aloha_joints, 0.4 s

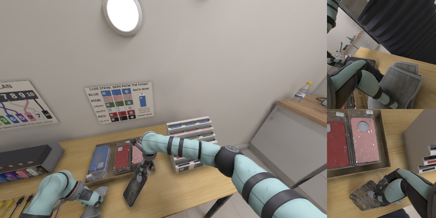R joints 72 6 -74 73 105 -97 145, 356 145 113, -58 44 -69, 55 -41 -72, 6, tips 12 28 104, 19 47 105, 3 46 105. L joints -17 31 12 117 112 -119 -42, 229 323 48, 0 0 -100, -5 100 0, 34, tips 13 8 104, 18 -38 104, 3 -39 105. Torso joints 327. Base. Head 6 32. Camera 107 12 675, 82 9 -57, 11 -99 0
[-0.293, 0.541, 0.213, 2.039, 1.956, -2.079, -0.731, 0.42, 0.013, 0.008, 0.104, 0.018, -0.038, 0.104, 0.003, -0.039, 0.105, 1.257, 0.103, -1.290, 1.276, 1.834, -1.691, 2.530, 0.07, 0.012, 0.028, 0.104, 0.019, 0.047, 0.105, 0.003, 0.046, 0.105, 0.327, 0.000, 0.000, 0.000, 0.106, 0.557]

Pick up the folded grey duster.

[-0.289, 0.575, 0.265, 2.192, 2.083, -2.037, -0.670, 0.00, 0.014, -0.033, 0.104, 0.015, -0.020, 0.093, 0.004, -0.028, 0.099, 1.254, 0.103, -1.290, 1.273, 1.832, -1.689, 2.525, 0.00, 0.011, 0.046, 0.098, 0.018, 0.039, 0.101, 0.004, 0.036, 0.099, 0.327, 0.000, 0.000, 0.000, 0.106, 0.559]
